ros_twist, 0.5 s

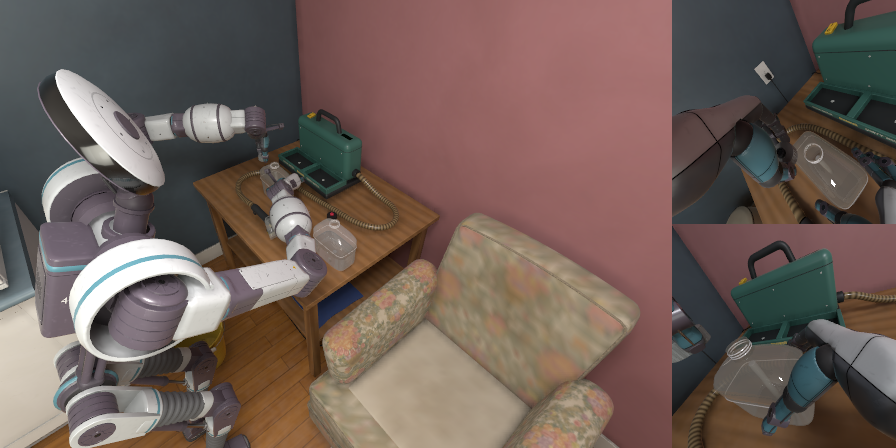R 743 474 812, -1 79 -61, 100 1 -1, 119, tips 21 -14 152, 30 130 154, 6 130 154. L 706 542 953, 0 0 -100, -37 -93 0, 37, tips 22 -27 153, 31 -84 155, 6 -85 154. Base. Camera 119 -726 1797, 45 57 -68, 79 -62 0

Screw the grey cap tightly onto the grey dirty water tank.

right_twist: {linear: {x: -0.001, y: 0.002, z: -0.002}, angular: {x: 0.00, y: 0.00, z: 0.00}}
right_gripper: {position: 0.117}
right_thumb: {thumb_x: 0.000, thumb_y: 0.007, thumb_z: 0.002}
right_index: {index_x: 0.000, index_y: -0.006, index_z: 0.002}
right_middle: {middle_x: 0.000, middle_y: -0.007, middle_z: 0.000}
left_twist: {linear: {x: 0.000, y: 0.001, z: -0.001}, angular: {x: 0.00, y: 0.00, z: 0.00}}
left_gripper: {position: 0.022}
left_thumb: {thumb_x: 0.000, thumb_y: 0.000, thumb_z: 0.000}
left_index: {index_x: 0.000, index_y: 0.000, index_z: 0.000}
left_middle: {middle_x: 0.000, middle_y: 0.000, middle_z: 0.000}
cmd_vel: {linear: {x: 0.000, y: 0.000}, angular: {z: 0.000}}
